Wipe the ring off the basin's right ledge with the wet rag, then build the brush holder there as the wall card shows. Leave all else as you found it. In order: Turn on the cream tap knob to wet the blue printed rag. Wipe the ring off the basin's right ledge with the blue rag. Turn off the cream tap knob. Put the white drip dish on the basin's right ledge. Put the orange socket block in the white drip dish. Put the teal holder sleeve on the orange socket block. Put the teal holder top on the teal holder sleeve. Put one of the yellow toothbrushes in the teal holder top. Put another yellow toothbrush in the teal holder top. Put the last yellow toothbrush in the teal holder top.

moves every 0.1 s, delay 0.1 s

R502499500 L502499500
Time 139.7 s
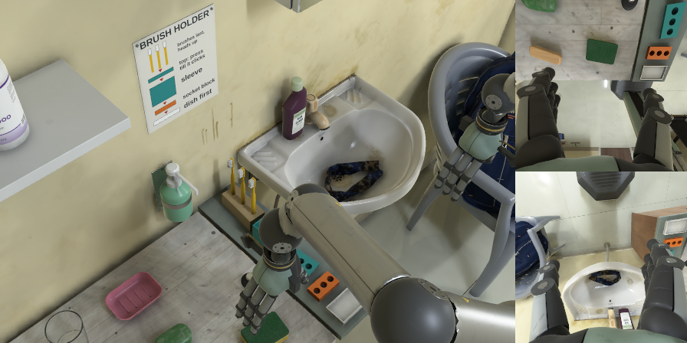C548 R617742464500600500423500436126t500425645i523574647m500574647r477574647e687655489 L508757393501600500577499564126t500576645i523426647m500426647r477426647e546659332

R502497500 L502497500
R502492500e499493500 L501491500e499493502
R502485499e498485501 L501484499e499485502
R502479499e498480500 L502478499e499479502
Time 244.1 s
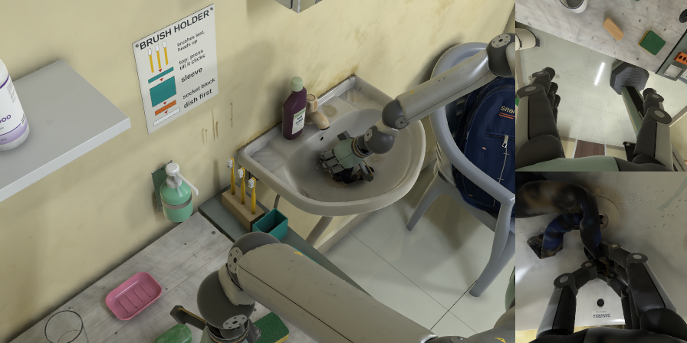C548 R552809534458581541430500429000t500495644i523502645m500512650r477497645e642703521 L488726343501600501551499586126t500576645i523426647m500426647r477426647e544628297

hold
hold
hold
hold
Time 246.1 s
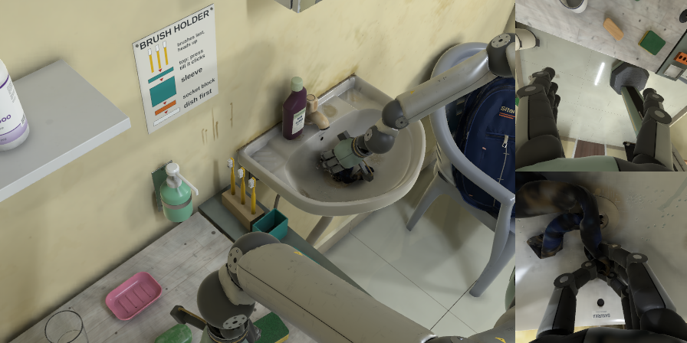C548 R552809534458581541430500429000t500495644i523502645m500512650r477497645e642703521 L488726343501600501551499586126t500576645i523426647m500426647r477426647e544628297

Rt500491501i500512502m500501497r500514502
Rt500479501i500523501m500512497r500526502
Rt500476501i500520501m500513498r500529501
Rt500480500i500517500m500516499r500521500
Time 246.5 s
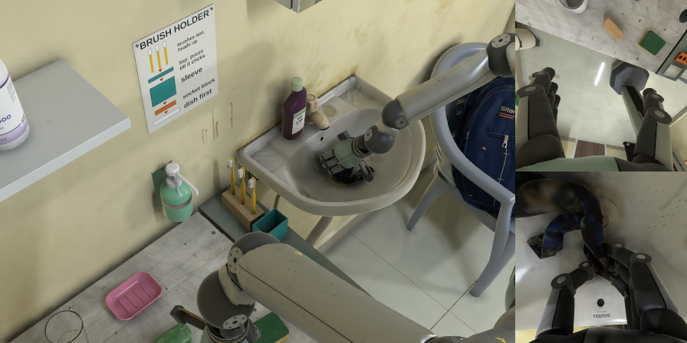C548 R552809534458581541430500429007t500489645i523511647m500513647r477508647e642703521 L488726343501600501551499586126t500576645i523426647m500426647r477426647e544628297

Ri500511500
Rr500505500
hold
Rr500501500
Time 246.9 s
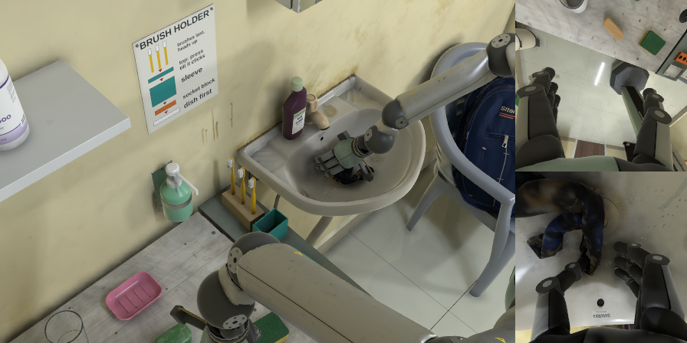C548 R552809534458581541430500429040t500470645i523528647m500528646r477528647e642703521 L488726343501600501551499586126t500576645i523426647m500426647r477426647e544628297

hold
hold
hold
R501499499
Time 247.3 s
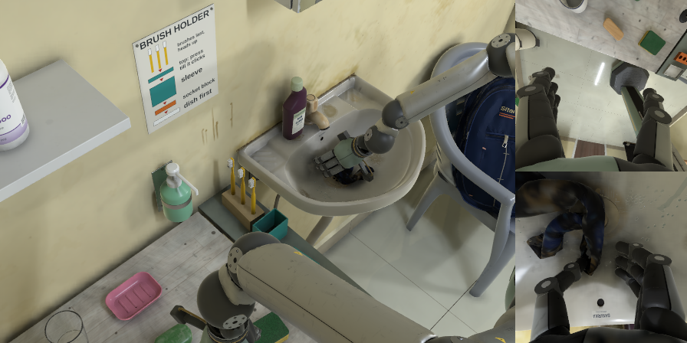C548 R552809534458581541430500429042t500469645i523529647m500529646r477529647e642703521 L488726343501600501551499586126t500576645i523426647m500426647r477426647e544628297

hold
R502498499
R502497499
R502496499
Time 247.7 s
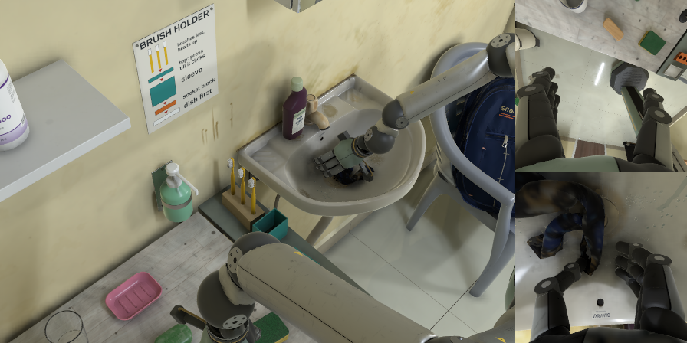C548 R552809533458581541430500429042t500469645i523529647m500529646r477529647e642703521 L488726343501600501551499586126t500576645i523426647m500426647r477426647e544628297

R503496498
R505491496
R508483493500499500500
R510475494500496501500
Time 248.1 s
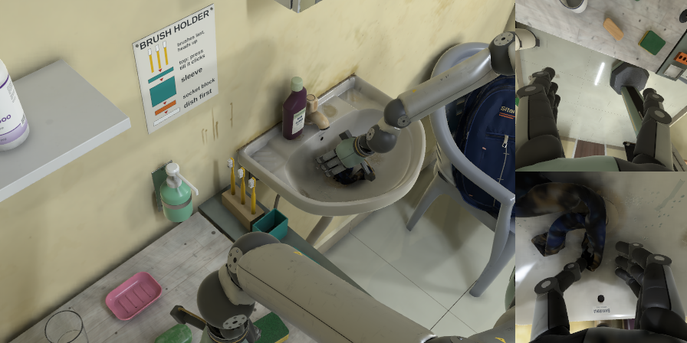C548 R553807533458581541430500429043t500469645i523529647m500529646r477529647e644702522 L488726343501600501551499586126t500576645i523426647m500426647r477426647e544628297

R510468502501490503500
R509464509502485504500
R508462513502483505500e538478505
R506464513503483506500
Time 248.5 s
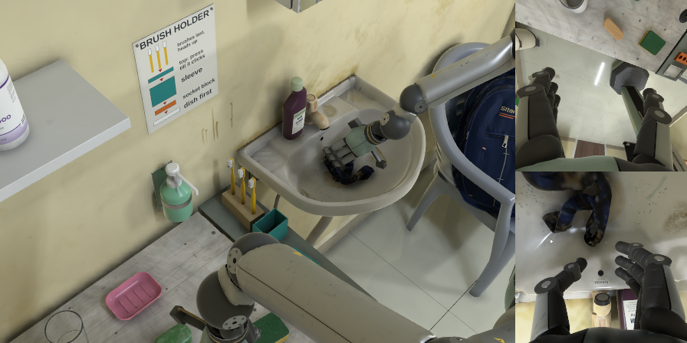C548 R557794533450579536440499420043t500469645i523529647m500529646r477529647e657695525 L488726343501600501551499586126t500576645i523426647m500426647r477426647e544628297

R503467514503483508500
R502471514503483509500
R500476514503485511500
R498480515503486512500
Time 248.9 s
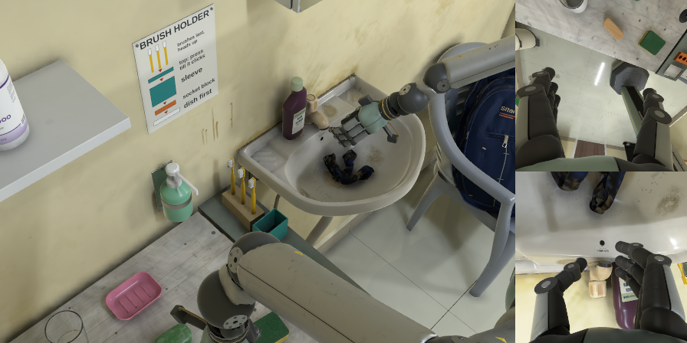C548 R558780539434571525462497407043t500469645i523529647m500529646r477529647e672689524 L488726343501600501551499586126t500576645i523426647m500426647r477426647e544628298

R497483516503486514500
R495485515503487515500
R495488514503489515500
R494489514503490515500
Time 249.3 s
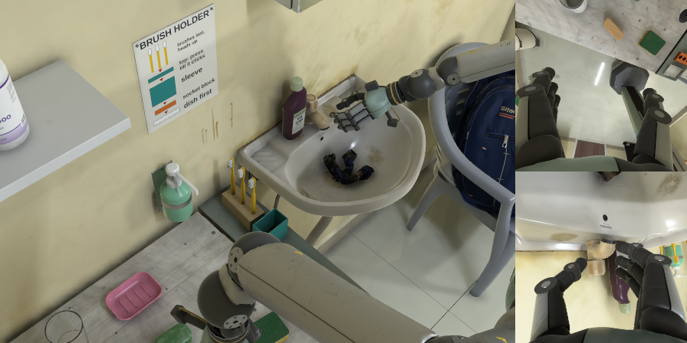C548 R556772545418556512483496402043t500469645i523529647m500529646r477529647e679690523 L488726343501600501551499586126t500576645i523426647m500426647r477426647e544628298

R493490514503490515500
R494492512503492514500
R497495507502495510500
R499497504502497506500
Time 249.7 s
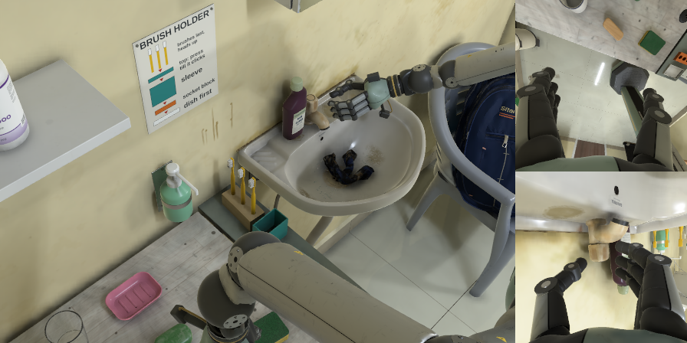C548 R553767551407536501498498400043t500469645i523529647m500529646r477529647e676694523 L488726343501600501551499586126t500576645i523426647m500426647r477426647e544628298

hold
R500498500500500501500
hold
R501499499
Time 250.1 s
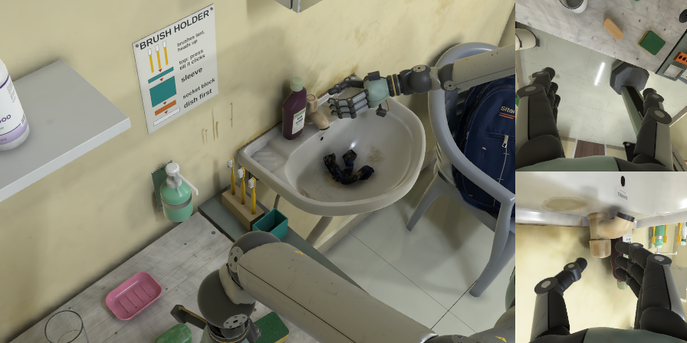C548 R552767553405531499501500400043t500469645i523529647m500529646r477529647e674696523 L488726343501600501551499586126t500576645i523426647m500426647r477426647e544628298

hold
hold
R495500499
R487501499
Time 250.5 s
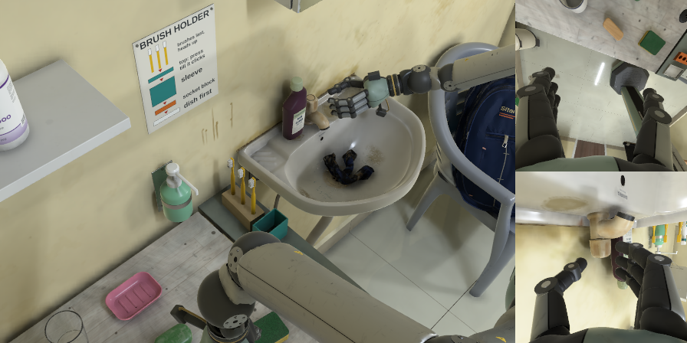C548 R552767553405531499501499400043t500469645i523529647m500529646r477529647e674696523 L488726343501600501551499586126t500576645i523426647m500426647r477426647e544628298

R479502499501501500500
R475502499e476505501
R479502498500501500500e478504501
R486501499e485503500
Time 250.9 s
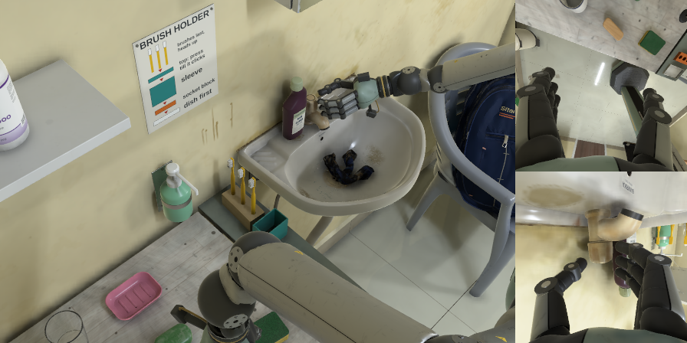C548 R544768553405531500500500400043t500469645i523530647m500529646r477529647e667698524 L488726343501600501551499586126t500576645i523426647m500426647r477426647e544628298

R493500500e490503500
R498499499
R500499499
hold
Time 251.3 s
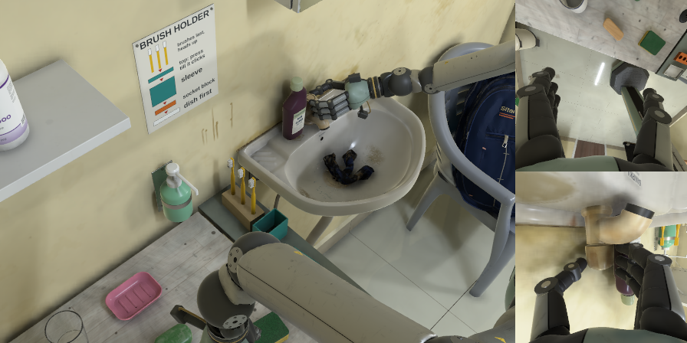C548 R539768553405531501499500400043t500469645i523530647m500529646r477529647e663699524 L488726343501600501551499586126t500576645i523426647m500426647r477426647e544628298

hold
hold
Rt500503500i500496500m500497500r500496500
Rt500505500i500495500m500495500r500495500
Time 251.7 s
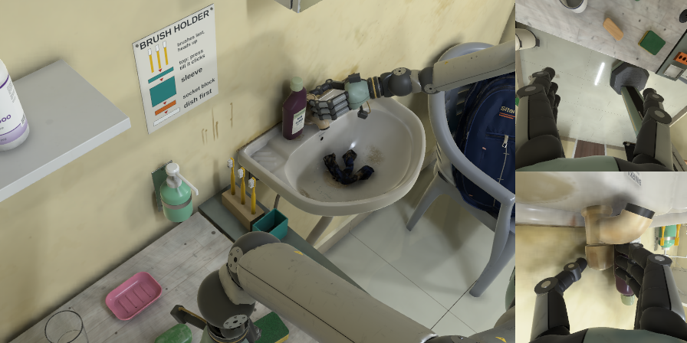C548 R539769553405531501499500400043t500469645i523530647m500529646r477529647e663699524 L488726343501600501551499586126t500576645i523426647m500426647r477426647e544628298

Ri500495500r500495500
Rt500500501i500495500m500495500r500495500
Rt500499500i500495500m500501500r500495500
Ri500494500r500495500
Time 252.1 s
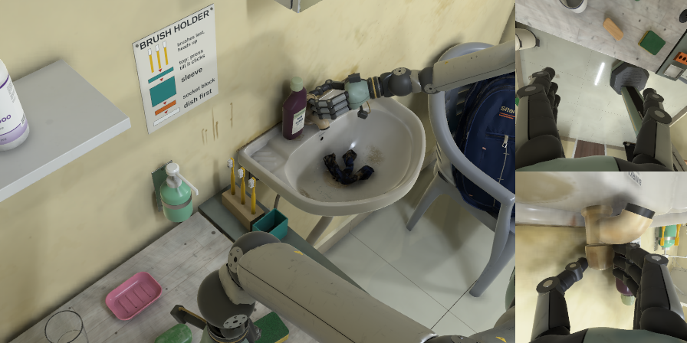C548 R539769553405531501499500400037t500471645i523525647m500526647r477524647e663699524 L488726343501600501551499586126t500576645i523426647m500426647r477426647e544628298

Ri500494500m500501500r500495500
Ri500494500r500495500
Ri500499499r500495500
Rr500495500
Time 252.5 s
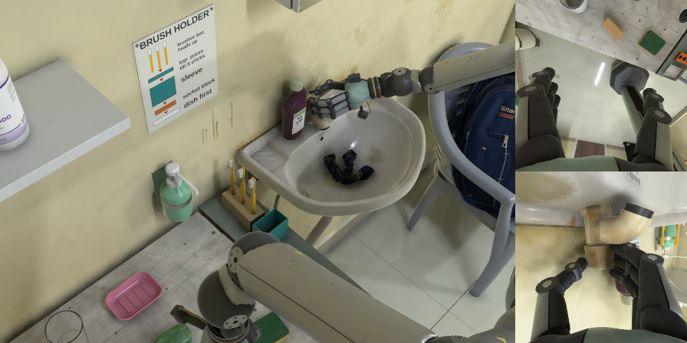C548 R539768552405531501499500400039t500470645i523521647m500527647r477518647e663699524 L488726343501600501551499586126t500576645i523426647m500426647r477426647e544628298

Rr500495500
Rr500494500
Ri500499500r500494500
Rr500494500
